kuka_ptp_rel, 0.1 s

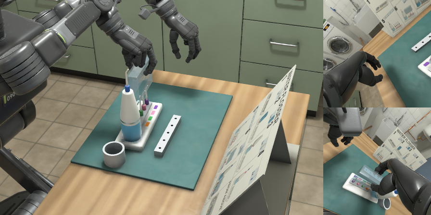R joints 129 -1 -86 90 -98 88 -99, 451 137 195, 2 -1 -100, 98 18 1, 28, tips 16 23 124, 24 67 125, 6 67 125, -10 43 56, -22 42 51. L joints 135 71 -106 113 83 -75 43, 496 331 140, -1 0 -100, -100 0 1, 21, tips 15 -29 124, 24 -64 125, 6 -64 125, -10 -40 66, -22 -39 60. Torso joints 181. Base. Camera 1083 -901 954, -39 70 -60, 89 45 -4

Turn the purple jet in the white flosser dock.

R: PTP_REL {A1 -0.67, A2 0.30, A3 -0.45, A4 0.99, A5 -0.55, A6 -0.60, A7 0.28}
R: GRIP(13.2)
L: GRIP(21.0)
